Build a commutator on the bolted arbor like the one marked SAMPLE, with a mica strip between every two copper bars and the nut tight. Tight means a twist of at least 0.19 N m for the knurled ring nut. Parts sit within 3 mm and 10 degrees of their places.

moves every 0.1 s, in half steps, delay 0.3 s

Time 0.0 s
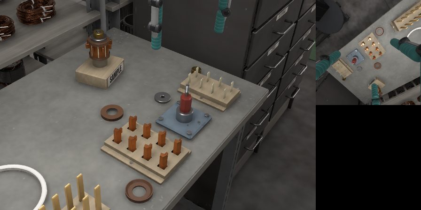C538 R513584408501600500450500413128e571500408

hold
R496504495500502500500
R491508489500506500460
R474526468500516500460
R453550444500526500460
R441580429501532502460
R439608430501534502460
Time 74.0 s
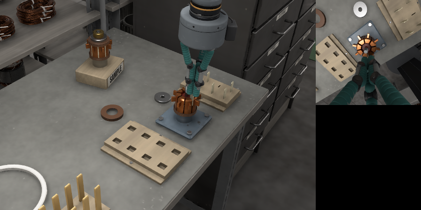C538 R529643445499600500547500588003e573537419

R500510500
R500508500
R498504501500500500514
R500500500500500500506
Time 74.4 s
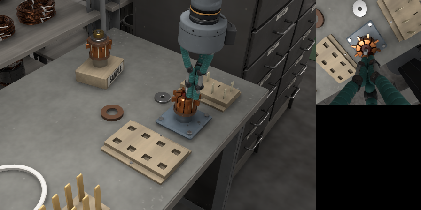C538 R529646445499600500547500588003e572538420

hold
hold
hold
hold
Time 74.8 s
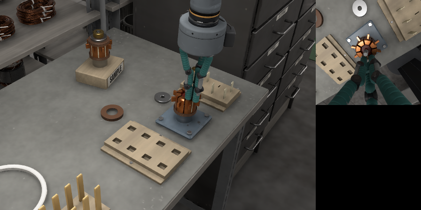C538 R529647445499600500547500588011e572539420

hold
R500494500
R500488500
R501482502500498500500
R507480501500492500500
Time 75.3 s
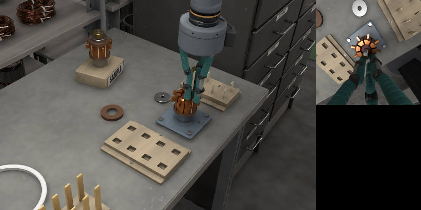C538 R529647445499600500547500588012e572539420

R522486506500476500500
R539494512499458498500
R557498522499434498500
R568500535500416500500
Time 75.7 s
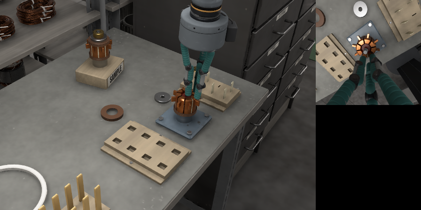C538 R529644446499600500546500589012e573537419

R565500547502406499500
R556502557501402497500
R546508565501400497500
R542516571499400498500e508508551
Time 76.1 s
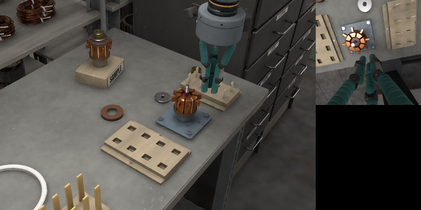C538 R541642450499600500500500600012e580533422

R540530572499402498500
R540544570499404498500
R535546564502416499500
R529540551500430500500
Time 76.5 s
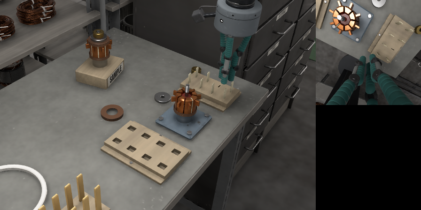C538 R552644464499600499433500574012e583532431

R520522528500454500500
R511510515502476499500
hold
hold
